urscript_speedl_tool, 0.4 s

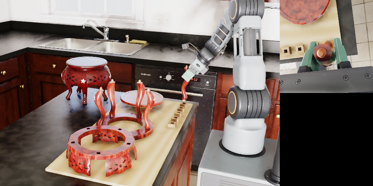R 227 447 1506, -57 80 19, 31 0 95, 31. Base. Camera 1519, 1 33 94, 100 -2 0

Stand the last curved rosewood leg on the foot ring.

speedl(in_tool([0.152, -0.068, 0.001, -0.38, 0.27, 0.23]), a=5)
rq_move(255)
set_base([0.000, 0.000, 0.000])
